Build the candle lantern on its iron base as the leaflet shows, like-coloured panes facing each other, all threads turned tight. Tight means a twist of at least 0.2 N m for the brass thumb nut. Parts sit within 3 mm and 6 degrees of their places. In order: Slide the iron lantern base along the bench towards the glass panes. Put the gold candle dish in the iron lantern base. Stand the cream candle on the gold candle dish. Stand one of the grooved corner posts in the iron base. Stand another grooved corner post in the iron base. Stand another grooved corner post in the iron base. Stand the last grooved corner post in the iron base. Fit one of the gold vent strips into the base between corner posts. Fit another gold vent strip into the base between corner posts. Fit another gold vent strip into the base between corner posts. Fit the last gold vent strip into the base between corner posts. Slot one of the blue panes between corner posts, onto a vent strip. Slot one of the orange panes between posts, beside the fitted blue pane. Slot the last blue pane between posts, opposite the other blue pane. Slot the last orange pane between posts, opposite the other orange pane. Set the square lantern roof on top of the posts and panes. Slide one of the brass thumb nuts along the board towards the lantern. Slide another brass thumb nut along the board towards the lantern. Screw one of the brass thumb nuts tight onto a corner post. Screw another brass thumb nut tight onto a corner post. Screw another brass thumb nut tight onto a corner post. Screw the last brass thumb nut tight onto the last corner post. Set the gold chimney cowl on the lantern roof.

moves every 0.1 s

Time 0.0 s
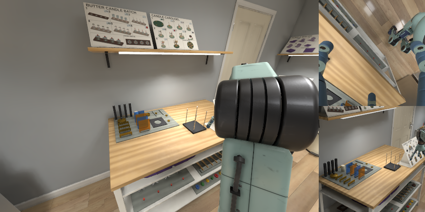C525 R589581362500600500430500429142t500418647i571541647m429541647e542518289 E455525

hold
R500498500
R500493500e501493499
R500487500e501486499
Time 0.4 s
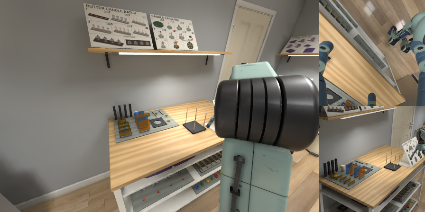C525 R589581362500600500430500429142t500418647i571541647m429541647e541519289 E455525

R500481500e502481499
R500477500e502480499
R500474500e502479499
R500476500e501479500
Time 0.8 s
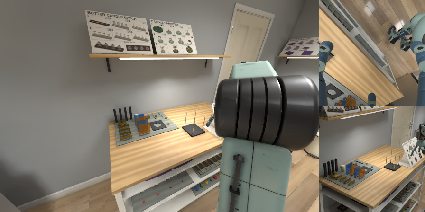C525 R588579363500600500430500429142t500418647i571541647m429541647e541519290 E455525

R500478501e501479500
R499479501e501479500
R499479500e501479499
R500479500e501478499
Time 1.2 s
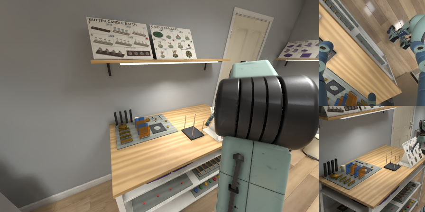C525 R587578363500600500430500429142t500418647i571541647m429541647e542519290 E455525

R500480500e501477500
R500479501e501476499
R499479501e501476499
R500479500e501476499
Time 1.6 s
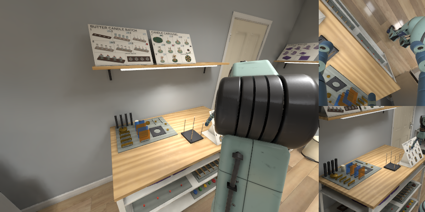C525 R587579364500600500430500429142t500418647i571541647m429541647e542519290 E455525

R500480500e501475499
R500483500e501475499
R500488500e502477499
R501494499e501487499
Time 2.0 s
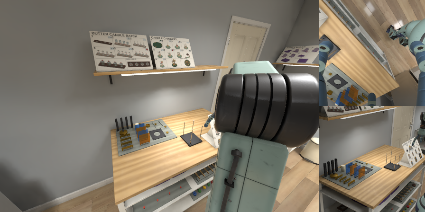C525 R587582364500600500430500429142t500418647i571541647m429541647e542517290 E455525

hold
hold
R502499498
hold
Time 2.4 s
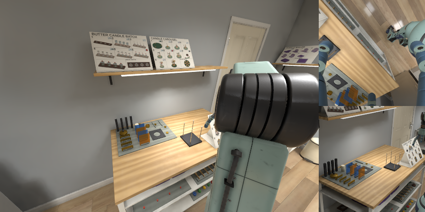C525 R587582364500600500430500429142t500418647i571541647m429541647e541516290 E455525

hold
B502498495
B507492482
B514485466
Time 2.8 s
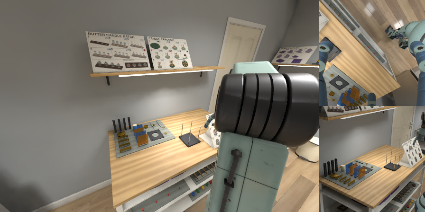C524 R587581364500600500430500429142t500418647i571541647m429541647e541516290 E455525

B519477451
B523472439
B525469433
B525470435
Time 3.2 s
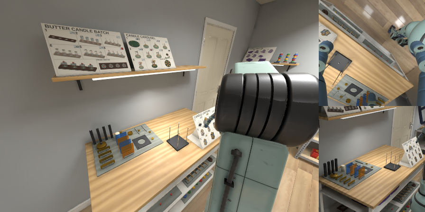C525 R587582364500600500430500429142t500418647i571541647m429541647e541516288 E455525

B523472439
B519477448
B514484463
B507492480
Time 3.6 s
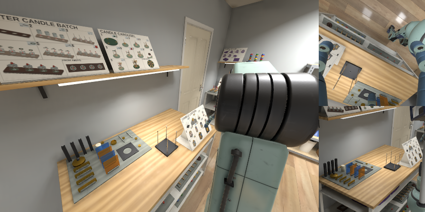C525 R587582364500600500430499429142t500418647i571541647m429541647e541516289 E455525

hold
hold
hold
hold
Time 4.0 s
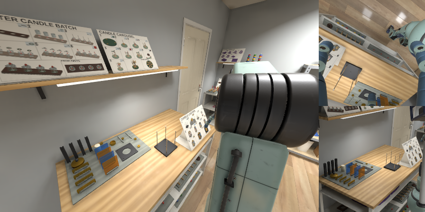C525 R587582364500600500430500429142t500418647i571541647m429541647e542516290 E455525

hold
hold
hold
E502502
E517517
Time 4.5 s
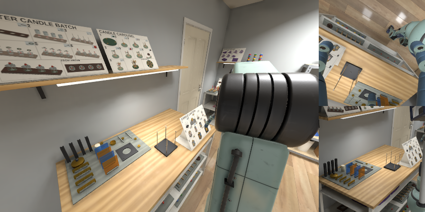C525 R588582364500600500429500429142t500418647i571541647m429541647e542516290 E455525

E540540
E558557
E558557
hold
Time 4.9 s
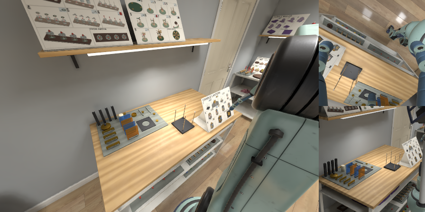C537 R615577344500600500416500446142t500418647i571541647m429541647e554512282 E468537

hold
hold
hold
hold
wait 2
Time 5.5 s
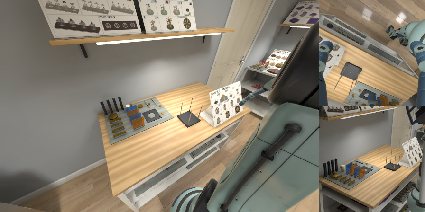C540 R619576340500600500414500450142t500418647i571541647m429541647e556511280 E470540

R494506508500504500500t500508500i493496500m507496500
R488511515500508500500t500512500i490494500m510494500
R484514521500510500500t500511500i490494500m510494500
R482515523500511500500t500509499i491495499m509495499
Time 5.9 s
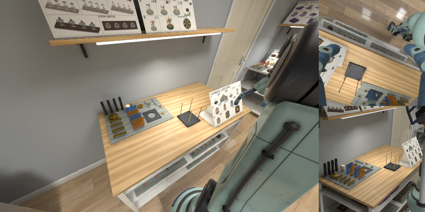C540 R614581347500600499408500460123t500430647i560535647m440535647e556512282 E470540

R482515523500511500500t500506500i491495500m509495500
R481515524501512500500t500505500i490495500m510495500
R481515524501512500500t500505500i490494500m510494500
R481515524501512500500t500507500i490494500m510494500
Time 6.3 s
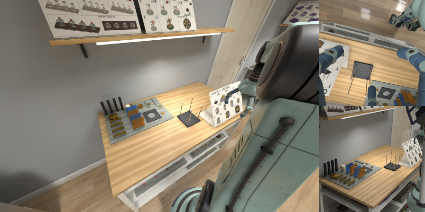C540 R606588357500600500403500477101t500437647i549528647m451528647e556513286 E470540

R482515523501511500500t500508500i490494500m510494500
R482516523500511501500t500508500i490494500m510494500
R481515524500512501500t500508500i490494500m510494500
R481515524501512500500t500508500i490494500m510494500
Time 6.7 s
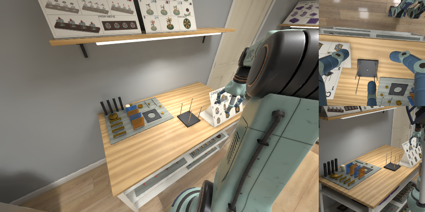C540 R597595368500600499400500495076t500447647i537521647m463521647e557514292 E470540

R481515524501512500500t500509500i489494500m511494500
R482516524501512500500t500511500i489494500m511494500
R482515524500511500500t500512500i489494500m511494500
R482516523500511501500t500512500i489494500m511494500
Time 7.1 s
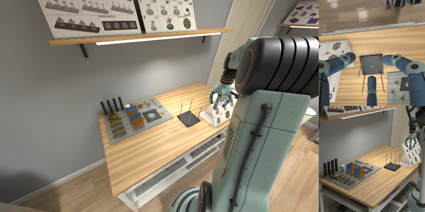C540 R590601378500600499401501512049t500461647i525514647m475514647e557517299 E470540

R482516523501511501500t500512500i489493500m511494500
R481516523501512500500t500513500i489494500m511494500
R481516524501512500500t500513500i495497500m505497500
R482516524501511500500t500513499i496497499m505497499
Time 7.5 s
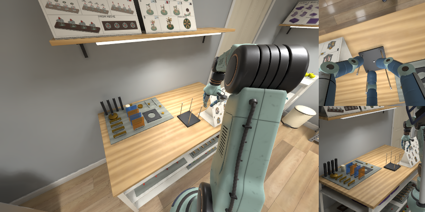C540 R582608388500600500405500530023t500476647i515509647m485509647e557521307 E470540

R482516523500511500500t500505500i497498499
R482517523500511500500t500507497i487493494m513492494
R482517523501511501500t500504500i499500500m501499500
R482518522501511501500i497499501m503498501
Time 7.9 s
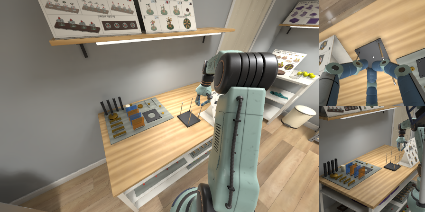C540 R574616398500600500411500545008t500484646i508505645m492505645e555527316 E470540

R483519522501511500500t500502501i500500502m500500502
R484519521501510500500t500504501m503499501
R488519516500508500500t500504500i496497500m504498500
R492518509500505500500t500505500i496498500m504498500
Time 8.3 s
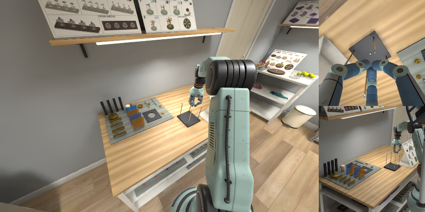C540 R567624406500600499418501557003t500488647i507504647m493504647e554533324 E470540

R496512504t500505500i496498500m504498500
R499504501t500505500
R500500500t500505500
Rt500504498i494497497m506496496
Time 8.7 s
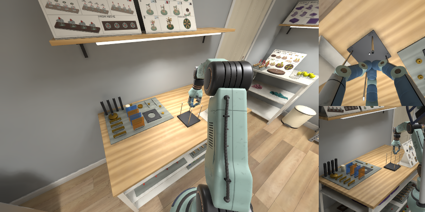C540 R567626407500600500418500558000t500492647i507504648m494504648e553534326 E470540

R500501500500501500500t500504498i492496496m508496496
R500511499500503500500t500504498
R499522499500504501500m507496496
R499530500501503501500i493496496
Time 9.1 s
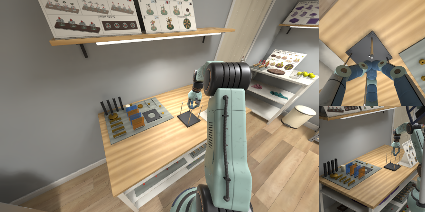C540 R567632407500600500421500561000t500492647i506503648m494503648e554536327 E470540

R500533501
R500534500t500504498
R499532500m506496496
R499527497
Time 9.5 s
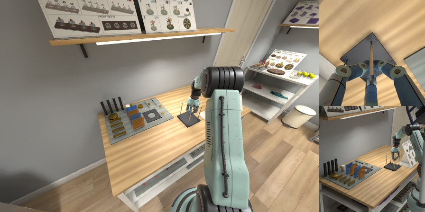C540 R566647406499600500421499562000t500492647i506503648m494503648e554540331 E470540

R498519493i494496496
R494510488500502500500
R490503484500503500500
R485501478499505500500t500509495i488494493m513493492
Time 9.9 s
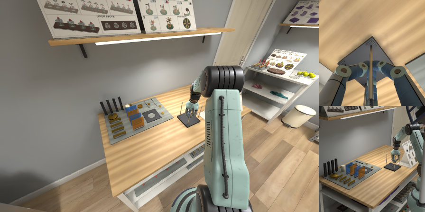C540 R564650402500600501423499564000t500493647i506503647m493503648e553539330 E470540

R481500472499506500500t500519488i475486480m526485479
R480500472499507500500t500529478i465479464m537479463
R479500473499509500500i464479463m538479461
R478500475499510501500t500528479m538479462
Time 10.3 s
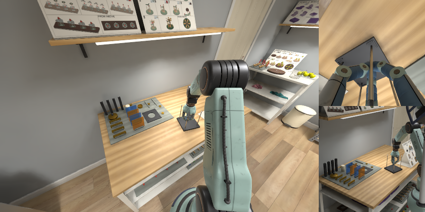C540 R557651392500600501431499572000t500495645i504503646m494503647e549533324 E470540

R477500475499510501500
R476500476499510500500
R475499478499510500500
R474500479499510501500
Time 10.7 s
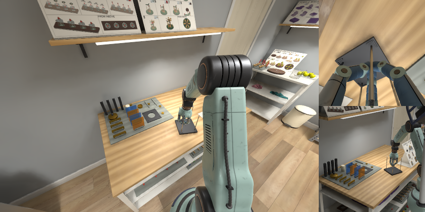C540 R548650384500600501442499581000t500495645i504503646m495503647e545529319 E470540

R474500479499510501500
R473500480499510501500
R473500481499510501500
R472500482499510500500
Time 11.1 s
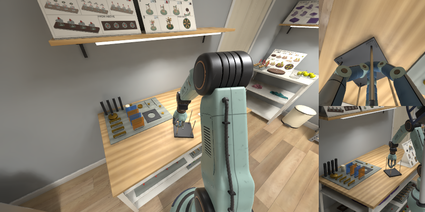C540 R538651377500600501455499589000t500495645i504503646m494503647e541526315 E470540

R472500483499509500500
R471500484499508501500
R471500485499508501500
R470500486499508501500
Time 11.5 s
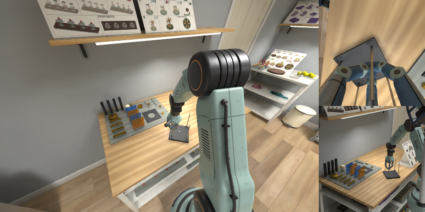C540 R528651372500600501465499594000t500495645i504503646m494503647e536525312 E470540

R470500487499508500500
R469500488500508500500
R469500489500508501500
R468500489499508501500
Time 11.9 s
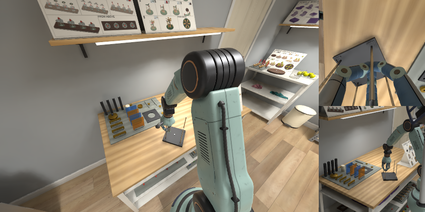C540 R517651368500600501476499597000t500495645i504503646m494503647e532524310 E470540

R469500490499507501500
R468500491500507501500
R468499492500507501500
R467499493500506500500
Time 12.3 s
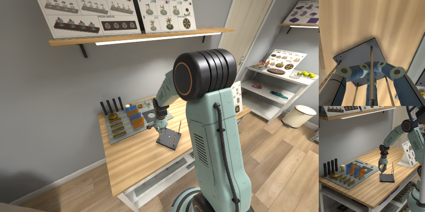C540 R505650364500600500486500599000t500495645i504503646m494503647e527524309 E470540

R467500494500506500500
R467500494500506501500
R466499495500506501500
R467499496500506501500
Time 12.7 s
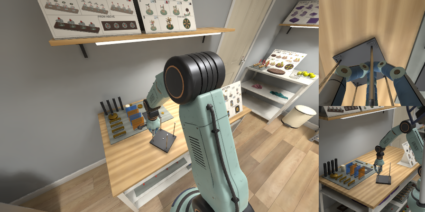C540 R493651362501600500494500600000t500495645i504504646m494503647e522525308 E470540

R467500496500506501500
R466500497500506501500
R466499497500506501500
R470499499500506501500
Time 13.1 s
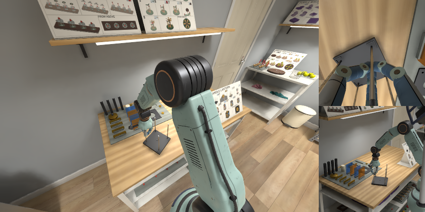C540 R482650361500600500503500600000t500495645i504503646m494503647e517527308 E470540

R475500500500505501500
R488499501
R500499503
R502499503
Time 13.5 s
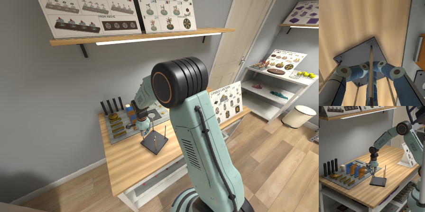C540 R479650361500600500506500600000t500495645i504503646m495503647e516528309 E470540

hold
hold
R500500501
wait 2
E507500
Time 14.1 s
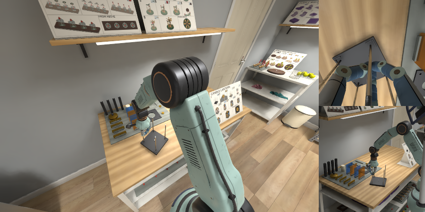C540 R479650361500600500506500600000t500495645i504503646m495503647e516528309 E470540

Rt500527479i465479463m536479462 E526500
Rt500526479i465480463 E555500
Ri465480464m535479463 E587500
Rt500525479i466481464 E615500
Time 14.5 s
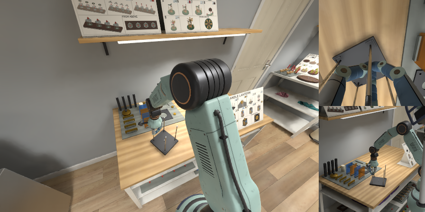C540 R504650364500600500525500597000t500494645i504503646m494502647e530528306 E481540

Ri466482464m534479462 E638500
Rt500524479i467482464m533479462 E652500
Rm533480463 E656500
Rt500524480i468483466m532480464 E649499
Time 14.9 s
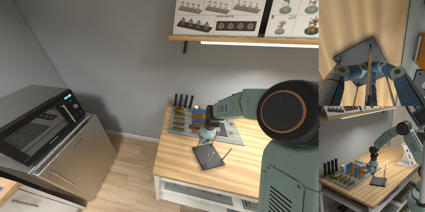C540 R582650339500600500577500564000t500493644i504502645m494501646e569528277 E516540

Rt500523481i469483467m531481465 E632499
Ri470483467 E607500
Rt500522481i470484467m530481466 E575500
Rt500522481i471485468m529481466
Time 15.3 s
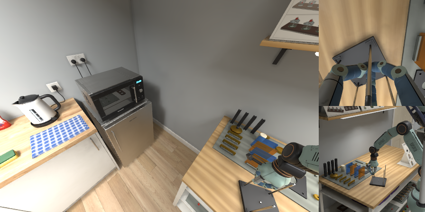C539 R625650289500600500598500519000t500493643i504502644m494501644e583528240 E545540

Ri471486469m529481467
Rt500522483
Ri472486471m529482469
Rt500521483m529483469
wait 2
Rt500519485i474487474m527484472
Rt500514490i479490482m522487480
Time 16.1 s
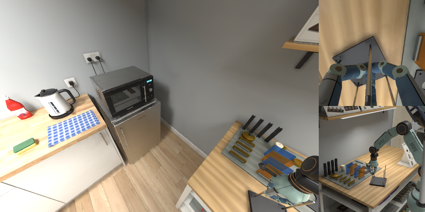C539 R628650281500600500599500513000t500493641i504502642m494500643e584528235 E549540

R501500500500493500500t500486504i509506505m492504504
R502500501500481500500t500485504
R503499501499473500500
R503499501499470500500t500491502i504503502m497503502
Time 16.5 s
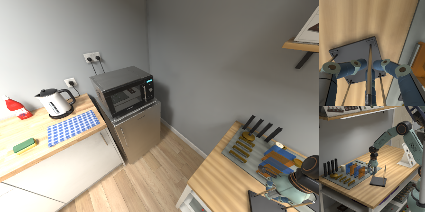C539 R629650281500600500593500536015t500479644i511507646m488503646e584529235 E549540

R502500502500470500500i501500501m500501501
R500500503500472500500t500493501i503501500m499503500
R495500504500479500500t500507497i488493491m513494491
R489500506500488500500t500520490i474485478m527486478
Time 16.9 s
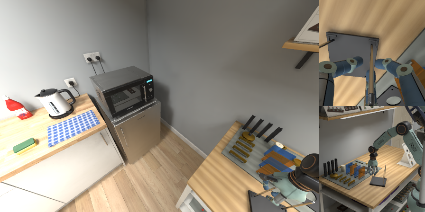C539 R628650283500600500572500570018t500474645i511506645m489504646e584529236 E549540

R484500507500492500500t500529484i467481469m533482469
R480500506500490500500t500520488i475485476m526487476
R476499506500495500500t500513493i480485480m525492480
R477499506500507500500t500513493
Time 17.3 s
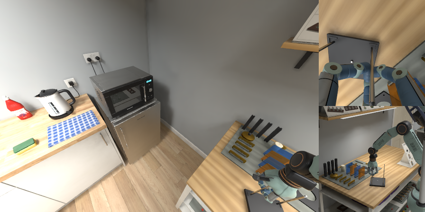C539 R621651285500600500563500578000t500489639i496503638m496495638e580528237 E549540

R478500507500515500500m525492481
R478500510500516500500t500515492i484484481m526491480
R477500513500511501500t500517491i482483480m528491479
R477500516500505501500t500519490i481482479m530490478
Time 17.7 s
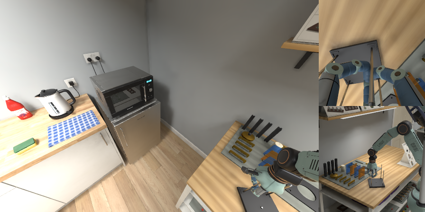C539 R613650288500600500576500564002t500488641i494504639m495495639e577527238 E549540

R479500518t500500505i511499508m493512507
R480501519t500502502i506496503m502507503
R479502519t500514494i494488491m516499491
R478502519t500523485i483479477m535490474
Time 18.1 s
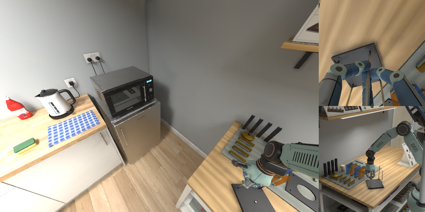C539 R607650295500600499577500564009t500492643i494505641m479498646e574527241 E549540

R477503520t500521485i480480474m545488467
R479501523501500500500t500518487i484483480m539495473
R480500521t500514490i489483485m533501479
R480500519m531502481
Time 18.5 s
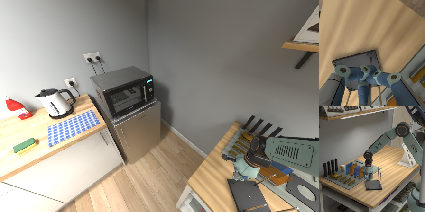C539 R598650301499600500577500564007t500501639i484502634m492485637e571528244 E549540

R486500513500499499500t500513490i490483485m532501480
R498500504t500515490i488481484m536500477
R504500499t500511494i492484490m532501483
Rt500507497i497487495m526503489
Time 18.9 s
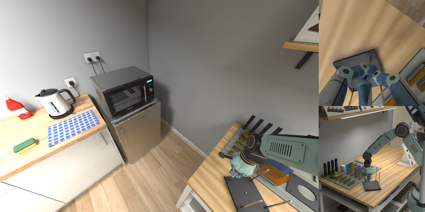C539 R597650303500600500576500564008t500502640i483502636m492484640e571528245 E549540

Rt500499503i512495505m514510500
Rt500492506i521501511m504516506
Rt500494505i521501510m504515504
hold
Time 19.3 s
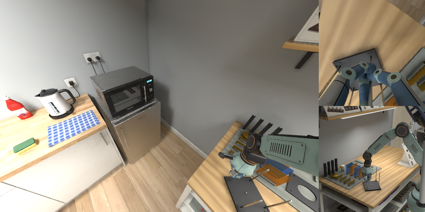C539 R597650303500600500576500564004t500499644i488504639m489487645e571528245 E549540

hold
hold
hold
Rt500499500i512498506m508510500
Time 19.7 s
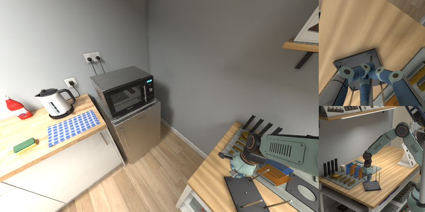C539 R597650303501600500577500564003t500497646i491505640m489489645e571528245 E549540

Rt500501499i510497504m510509499
Rm511509499
hold
Ri510497504
R502495502t500499500i508502505m507505499
R502486502t500493501i514505506m502508500
R501475502t500487501i521509506m495512501
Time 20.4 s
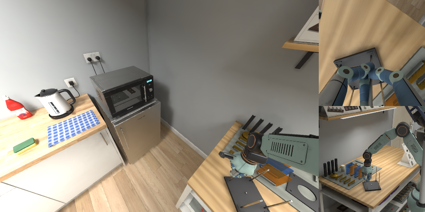C539 R597648303500600500577500564004t500497645i492506640m488489645e570527243 E549540

R501465502t500485501i522510506m493514501
R501460501t500489501i517502503m494514501
R501460501m497513501
R500465502m500512500
